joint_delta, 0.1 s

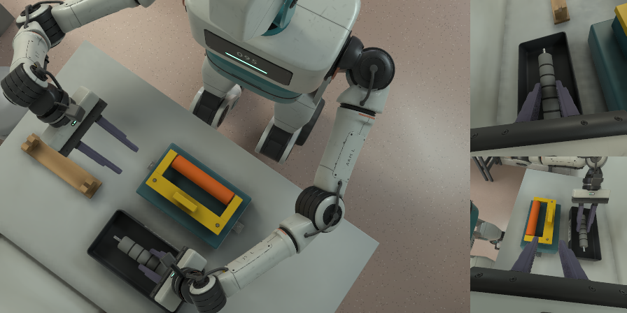R joints 74 44 -33 102 -74 100 -22, 449 -136 217, 9 64 -76, 99 -14 0, 46. L joints 75 11 -53 50 -94 82 -68, 631 -2 40, 6 -60 -79, -98 11 -16, 33. Torso joints 242. Base. Camera 498 146 1295, -15 -7 -99, -46 89 1

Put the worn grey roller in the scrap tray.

L492497495492498492480512 B500500500
